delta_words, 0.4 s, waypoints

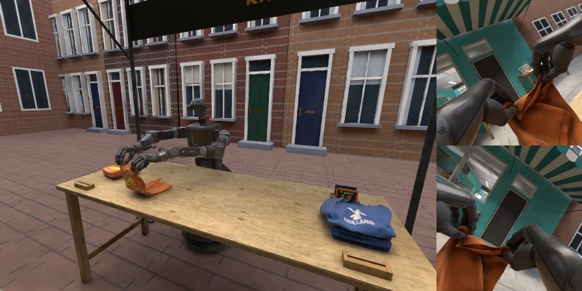R -545 353 1080, -19 72 -67, -35 -69 -64, 0, tips 16 43 122, 21 57 125, 4 56 125, -12 52 122, -28 54 109. L -449 367 1016, -61 72 -33, 54 69 49, 3, tips 16 -40 123, 21 -57 125, 4 -58 125, -12 -59 121, -28 -54 109. Base. Camera 545, 0 22 98, 100 0 0

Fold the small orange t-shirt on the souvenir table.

R left 15 down 19 near 20 tipnear 4 ccw 1 tipleft 2t500504499i500494498m500499500r500501500l500501500 L left 19 down 14 near 23 tipnear 3 tipleft 3 close 3t500494498i500505498m500503499r500500500l500500500 B500500500
